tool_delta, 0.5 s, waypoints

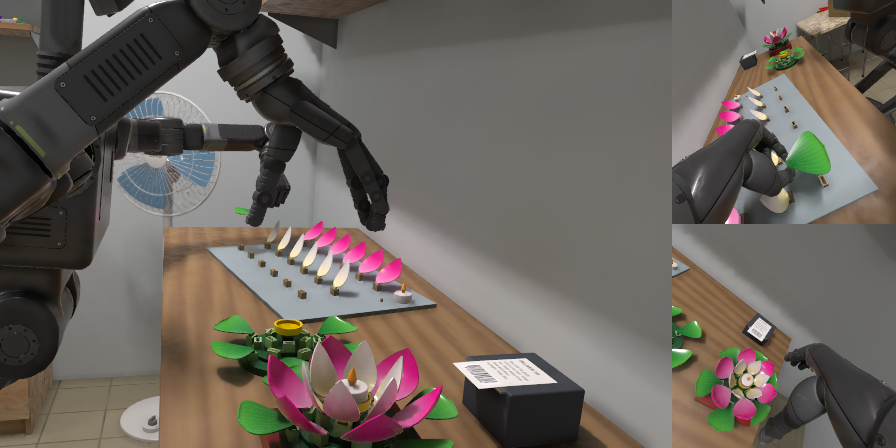R -15 121 613, 0 100 0, 97 0 25, 96, tips 15 -12 123, 21 106 124, 4 106 125, -13 107 122, -28 104 102. L -178 312 1574, -23 97 -12, -45 1 89, 1, tips 16 -35 123, 17 -57 125, 7 -45 63, -10 -43 56, -22 -42 51. Base. Camera 425, 1 21 98, 100 -6 0

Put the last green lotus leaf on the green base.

R497504502501500500500t500500500 L497497499500500500499t501490497i501510497r500500500l500500500 B560484500
